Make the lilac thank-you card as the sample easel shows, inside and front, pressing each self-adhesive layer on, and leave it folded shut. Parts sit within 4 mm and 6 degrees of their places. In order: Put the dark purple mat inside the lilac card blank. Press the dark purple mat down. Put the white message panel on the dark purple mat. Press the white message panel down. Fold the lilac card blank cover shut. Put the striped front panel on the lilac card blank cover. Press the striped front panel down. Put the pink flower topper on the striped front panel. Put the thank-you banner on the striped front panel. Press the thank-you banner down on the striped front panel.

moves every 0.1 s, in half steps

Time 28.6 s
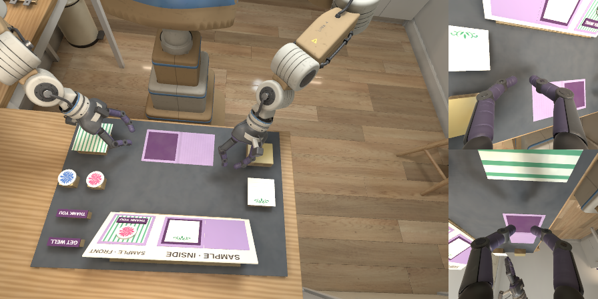C566 R446662330553585498505500600025t500479646i500520646e376596374 L520660310468586461406467504020t500519646i500482647e580582377

R512502503 L603490454503500528500t500498499i500503499
R508498501 L602488453503500528500t500493498i500505498
L596490455503500528500t500501500i500498501
L580490461504500526500t500498499i500503499
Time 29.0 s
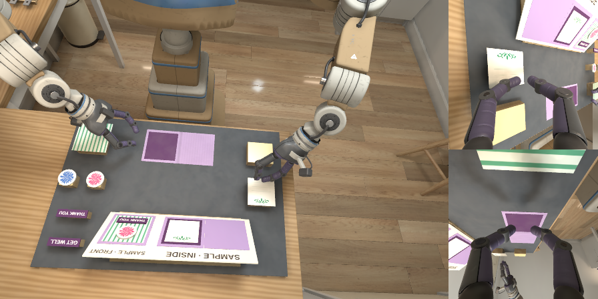C566 R449663330553585498505500600025t500479646i500520646e378596374 L541658299452579463414449504010t500515645i500488645e584586379

L561492470503500523500t500502501i500498501
L541502481501500513500t500497500i500504499
L529510489t500496499i500505498
L512512497t500500501i500496501
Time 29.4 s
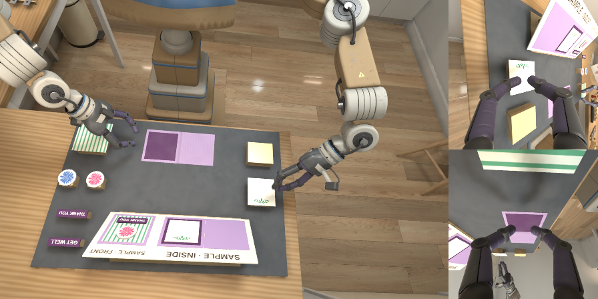C566 R449663330553585498505500600025t500479646i500520646e378596374 L554659293441573465422438504008t500515645i500491645e576591374

L504508502i500494502
L498504504
hold
L498498505500500500500
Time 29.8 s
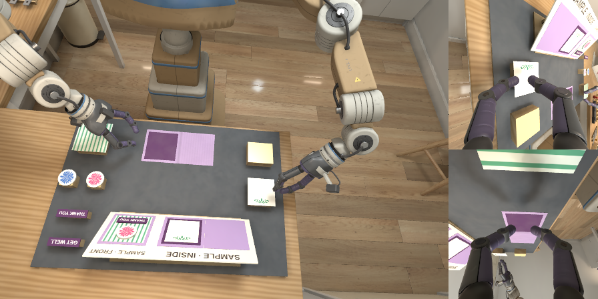C566 R449663330553585498505500600025t500479646i500520646e378596374 L555661292441573465421438503014t500516646i500485646e574593373

hold
hold
hold
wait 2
L494494508
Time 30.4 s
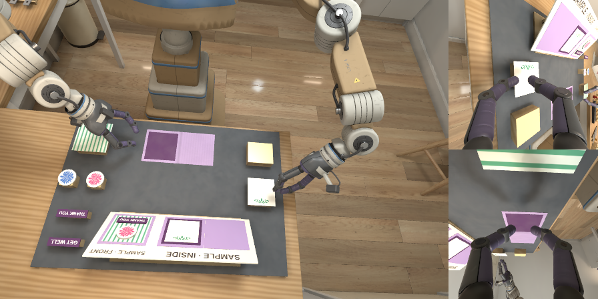C566 R449663330553585498505500600025t500479646i500520646e378596374 L555661292441573465421438503015t500516646i500485646e574594373

L492494509
L492494509
hold
hold
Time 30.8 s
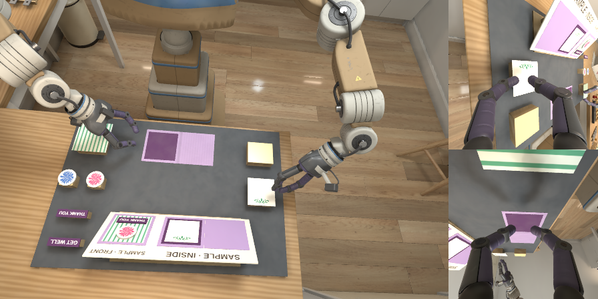C566 R449663330553585498505500600025t500479646i500520646e378596374 L554661293441573465421438503015t500516646i500485646e575593374

L497504507
L497514507
L497524507
L495530507
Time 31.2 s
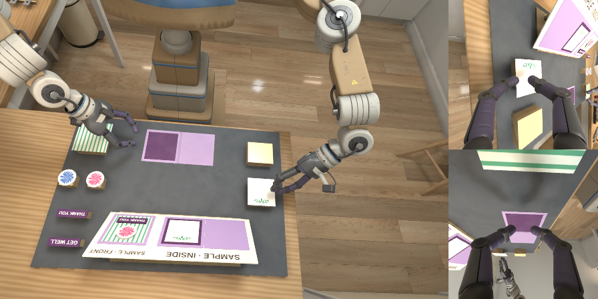C566 R449663330553585498505500600025t500479646i500520646e378596374 L554665293441573465421438504015t500516646i500485646e575595374

L493528506
L493520506
L490512507
L486502507
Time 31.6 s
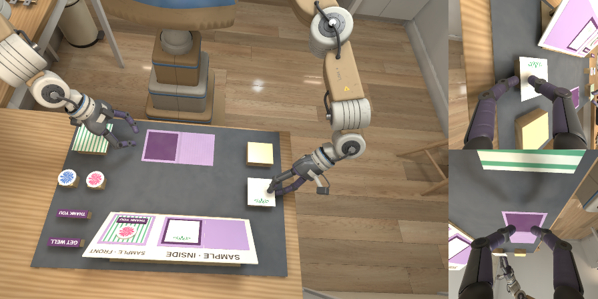C566 R449663330553585498505500600025t500479646i500520646e378596374 L553669293441573465421438504015t500516646i500485646e573599373

L487496505
L489490506
L490486507
L493480506
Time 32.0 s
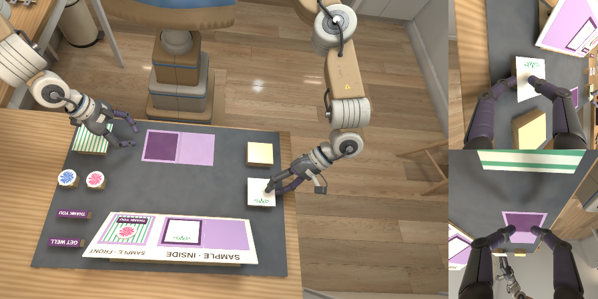C566 R449663330553585498505500600025t500479646i500520646e378596374 L552668293441573465421438503016t500516646i500483647e574598374

L493480506
L493480506
R498498504 L493482506i500503499
L493484506
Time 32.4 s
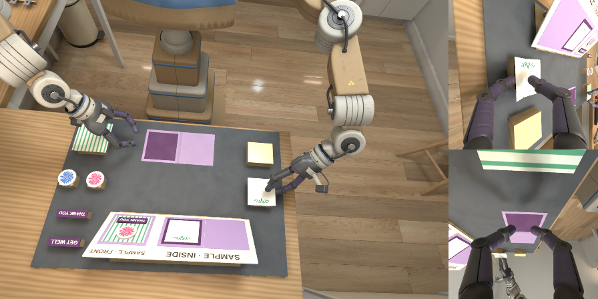C566 R449663330553585498505500600025t500479646i500520646e378596374 L551665293441573465421438503019t500516646i500480648e575595374

L493490506i500506498
L493492506i500508498
Li500509497
Li500510497
Li500511496
Li500512496
Lt500495500i500508497
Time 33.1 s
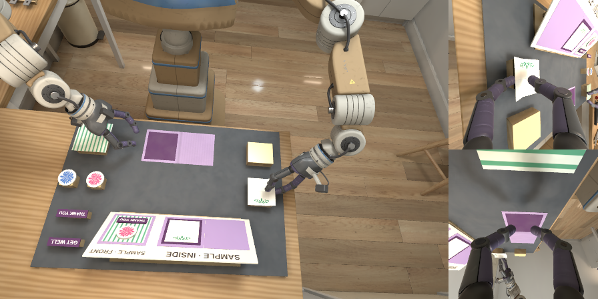C566 R449663330553585498505500600025t500479646i500520646e378596374 L551665293442573465421439503020t500516646i500479648e576595374

Li500505498
L494496504t500495500i500504498
L496498505t500495500
Lt500495500i500503499
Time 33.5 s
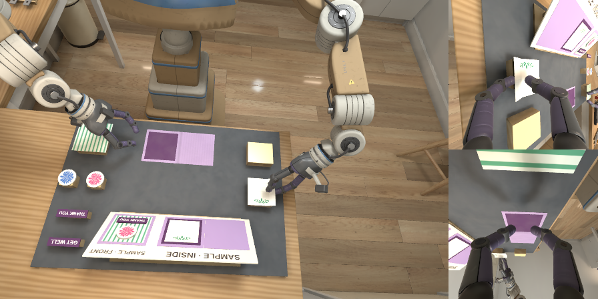C566 R449663330553585498505500600025t500479646i500520646e378596374 L551665293441573465421438503016t500511646i500479648e575595374

Lt500495500
L496498505t500499499i500505498
Lt500498498i500509497
hold
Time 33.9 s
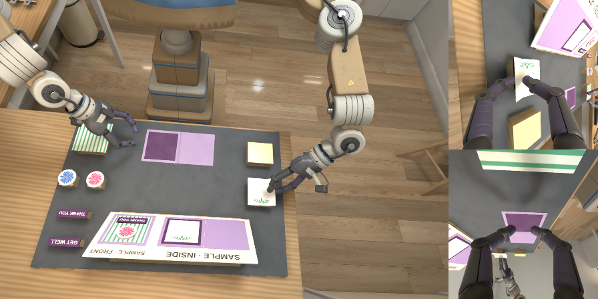C566 R449663330553585498505500600025t500479646i500520646e378596374 L551665293441573465421438503011t500506646i500479647e575595374

hold
R498496504
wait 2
L493494506
L493490506
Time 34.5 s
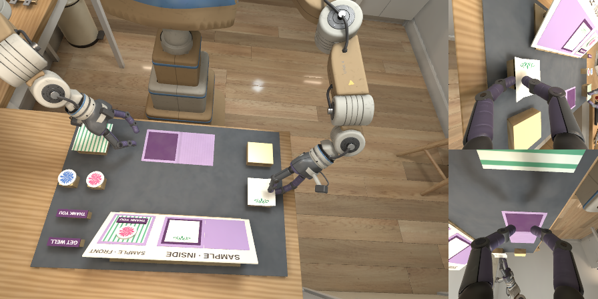C566 R449663330553585498505500600025t500479646i500520646e378596374 L551665293441573465421439503009t500505644i500480647e575595374

L493484506
L490480507
L489476506
L490478507i500505499
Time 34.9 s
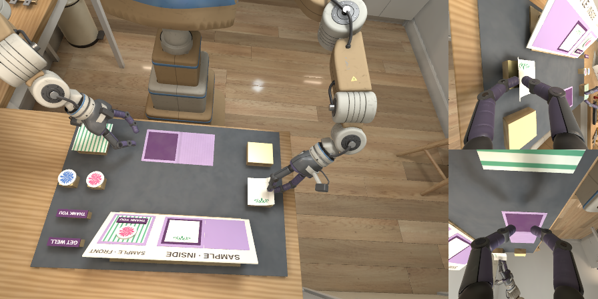C566 R449663330553585498505500600025t500479646i500520646e378596374 L549662293441573465421438504002t500505644i500486645e577593375

L488476508t500499500
L486470507
L484464506t500498500i500502500
L484462506
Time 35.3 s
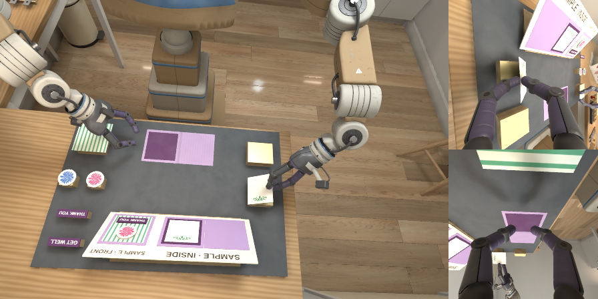C566 R449663330553585498505500600025t500479646i500520646e378596374 L547657293441573465421438504000t500504644i500488645e579590376

L474456510
L464456517t500498500i500502500
L446468529i500503499
L428484540
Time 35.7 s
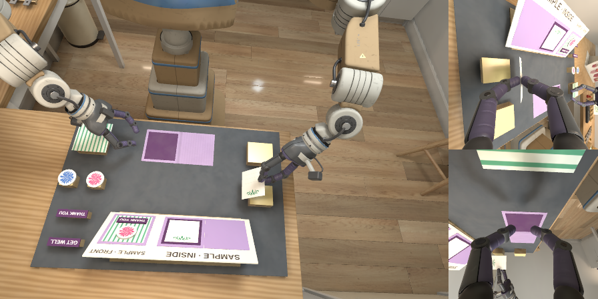C566 R449663330553585498505500600025t500479646i500520646e378596374 L540650296441573465421438503000t500503645i500489645e583585378

L415496550t500498499
L404502558
L403502558
L400502559t500498499
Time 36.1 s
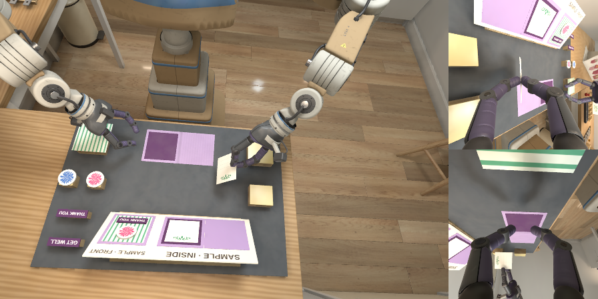C566 R449663330553585498505500600025t500479646i500520646e378596374 L519651308442573465421438503000t500503645i500489645e587586381

L400502559
L400504559
L400504559
L401506555
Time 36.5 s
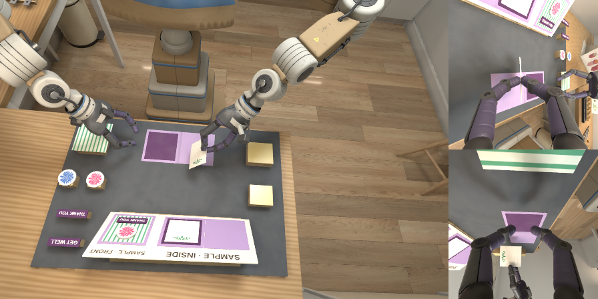C566 R449663330553585498505500600025t500479646i500520646e378596374 L499652319441573465421438503000t500503645i500489645e583588379

L399512551
L403518547
L411522539
L424520530
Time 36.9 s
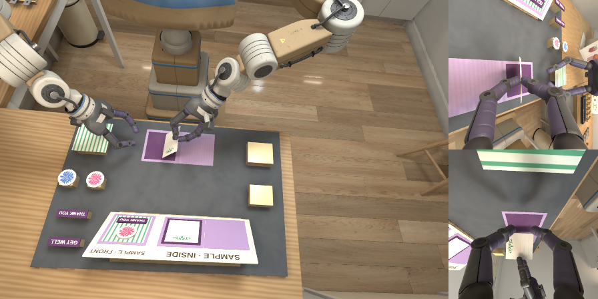C566 R449663330553585498505500600025t500479646i500520646e378596374 L480657328441573465421438503000t500503645i500489645e573592372

L445518520
L463512514
L478508510
L487504505
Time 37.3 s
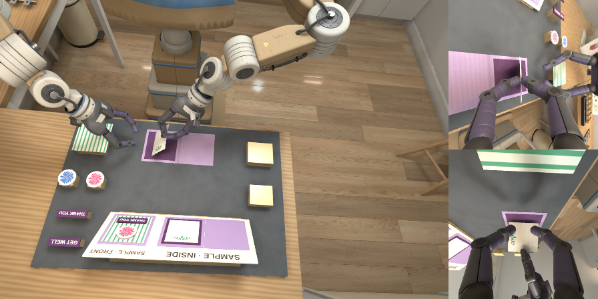C566 R449663330553585498505500600025t500479646i500520646e378596374 L472659330441573465421438503000t500503645i500489645e566595370

hold
L497498503
hold
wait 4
L503498499
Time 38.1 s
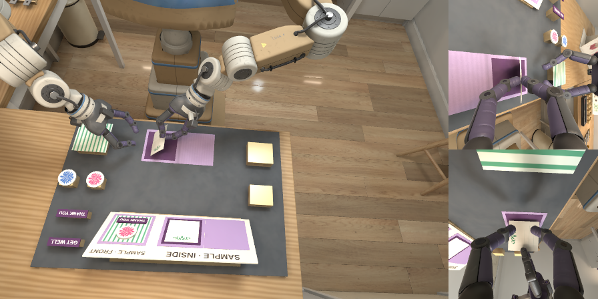C566 R449663330553585498505500600025t500479646i500520646e378596374 L472660330441573465421438503000t500503645i500489645e565595369

hold
L502498501
hold
hold
R506500501493500501500 L494500504
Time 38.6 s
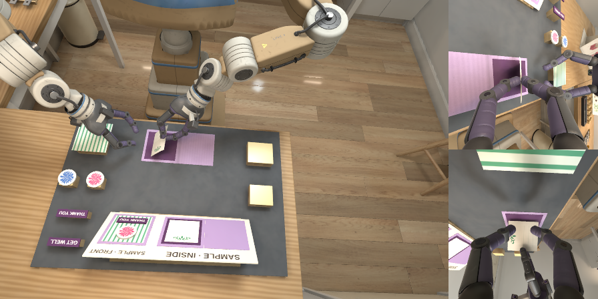C566 R449663330553585498505500600025t500479646i500520646e378596374 L472660330441573465421438503000t500503645i500489645e565595369

R516504498486500502500 L487506505
R524508495478500501500 L493514506
R531512494473500501500 L505520504500498500500
R534514491469500502500 L513524501
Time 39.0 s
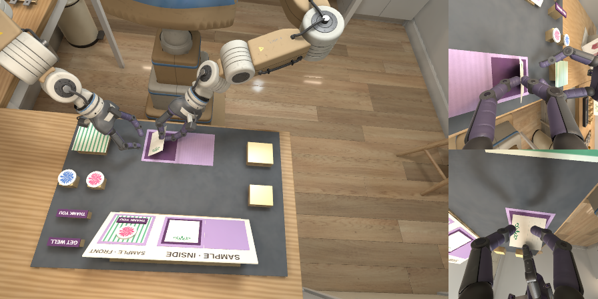C566 R453665328552584486504514599025t500479646i500520646e377599375 L471663330441573465421438503000t500503645i500489645e564597369

R537512490467500501500 L515526500
R532512492471500500500 L513524501
R528512497478500499500 L510522502
R522512499489500500500 L505514502
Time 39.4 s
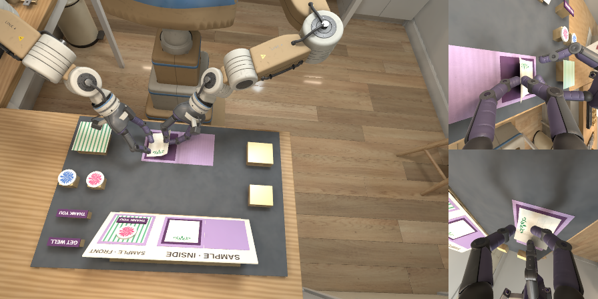C566 R460668326551580470504532594025t500479646i500520646e378604375 L474668330441573465421438503000t500503645i500489645e566601370

R522514501496500500500 L503510503
R515508500 L502504501
R508504501
L499498502
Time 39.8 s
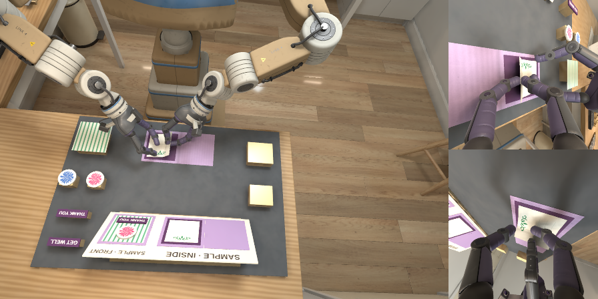C566 R463671325551580469504534594025t500479646i500520646e381606375 L474670330441573465421438503000t500503645i500489645e566602371

hold
hold
hold
R499502502
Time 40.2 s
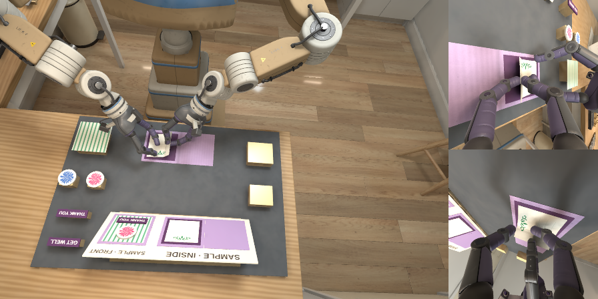C566 R463671325551580469504534594025t500479646i500520646e381606375 L474670330441573465421438503000t500503645i500489645e566602371

R497508501
R498510504
R498508504
R498508504
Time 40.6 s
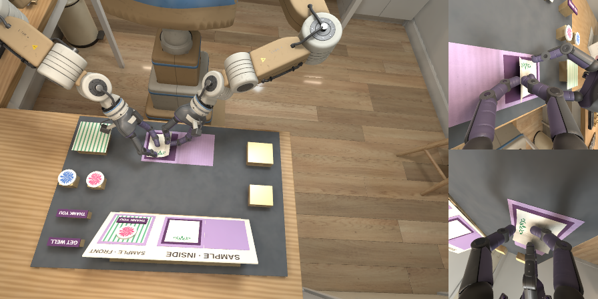C566 R463673325551580469504534594024t500479646i500520646e381607375 L474670330441573465421438503000t500503645i500489645e566602371

R499508502
R499508502
R499508502i500503502
hold
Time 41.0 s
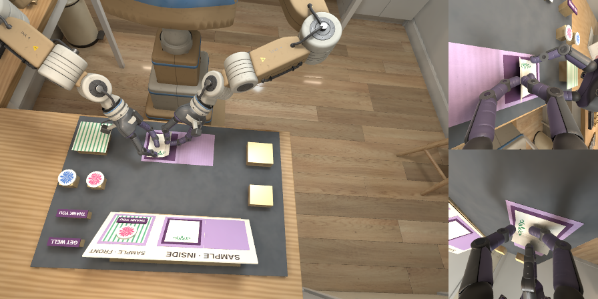C566 R463674325552580469504534594021t500479646i500517645e381607376 L474670330441573465421438503000t500503645i500489645e566602371

Ri500506503
hold
Ri500508504
Ri500509504
Ri500510504 Lt500499500i500501500
R500506500i500510504 L499496502t500501500i500499500
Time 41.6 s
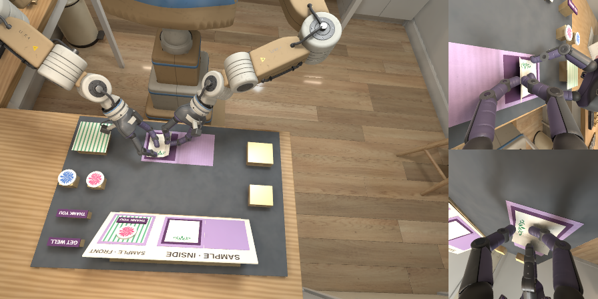C566 R463674325552580469504534594021t500479646i500517645e381607376 L474670330441573465421438503000t500503645i500489645e566602371

Ri500511504 Lt500503500i500497500
Ri500512505 Lt500506500i500495500
Ri500512505 Lt500511501i500493501
Ri500513505 Lt500510501i500493501
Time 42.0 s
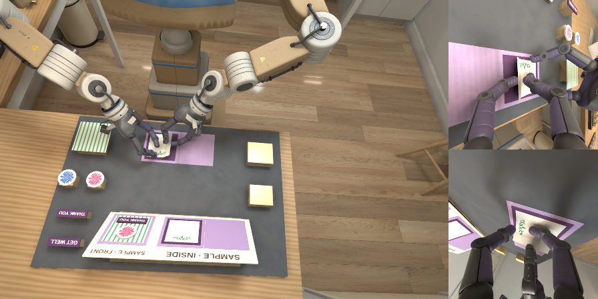C566 R463673325552580469504534594022t500479646i500517645e381607375 L474670330441573465421438503006t500507645i500485646e566602371

Ri500514505 Li500493501
Li500495500
Ri500515504 L502496501t500501500
Ri500515504
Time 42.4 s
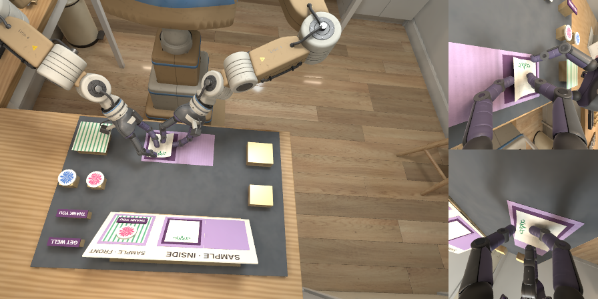C566 R463673325552580469504534594022t500479646i500518646e381607375 L474670330441573465421438503022t500516646i500477647e566602371

Ri500516504 L504496502
L506496501
Ri500516504 L508498501i500501500
Ri500517504 L511498500
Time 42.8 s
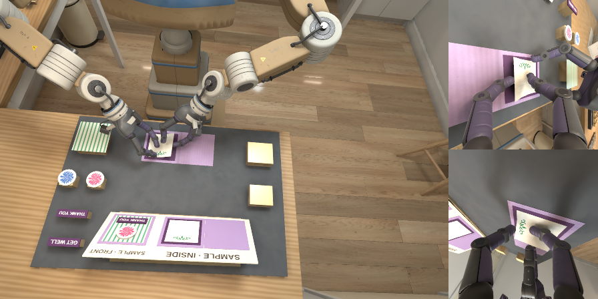C566 R463673325552580469504534594023t500479646i500518646e381607375 L474670330441573465422438503022t500516646i500477647e566602371

L514498502i500501500
Ri500517504 L512498503i500502500
Ri500518504 L512500503i500503500
R500510504500500500500 L512500503i500505500
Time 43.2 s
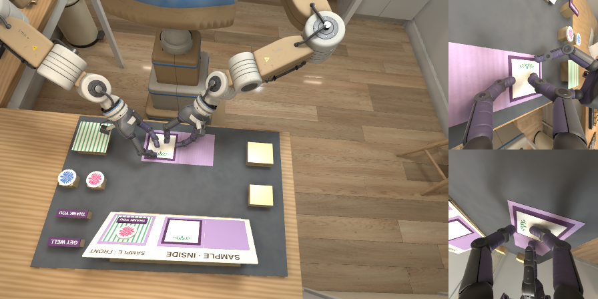C566 R463673325552580469504534594023t500479646i500519646e381607375 L477670330442573464421438503020t500516646i500479647e568602372

Ri500519504 L513498501i500505500
L511498500
L508498501
Ri500520504
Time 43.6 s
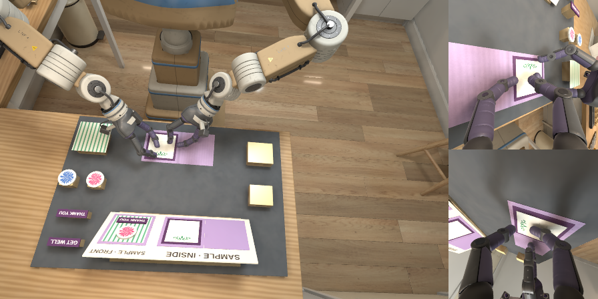C566 R463673325552579469504534594023t500479646i500519646e381607376 L479670330441573464421438503016t500516646i500484647e570602373

hold
hold
Ri500521504 L493496501495498491500
L486496502490498483500
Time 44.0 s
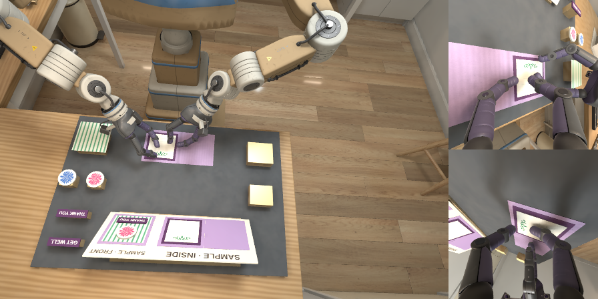C566 R463673325552579469504534594024t500479646i500519646e381607376 L478670330444574463419441503015t500516646i500484647e569601372

L474496504493498477500
Ri500521504 L472500505496498479500
Ri500522504 L477506503497498481500
R502510505 L488512503499500487500
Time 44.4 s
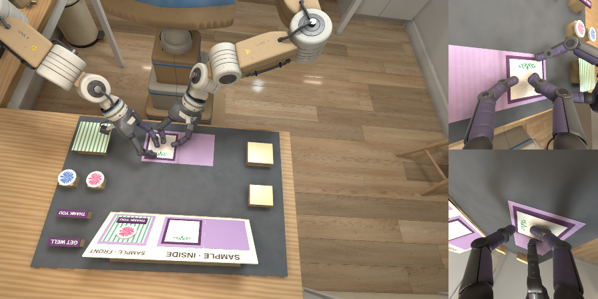C566 R463673325552579469504534594024t500479646i500519646e381607376 L474672330456580460412453504015t500516646i500484647e558598367

R502508505 L497514501
R504504506i500522504 L501512503499500497500
R501502507i500522504 L501508503
R495502507 L498508504i500497501
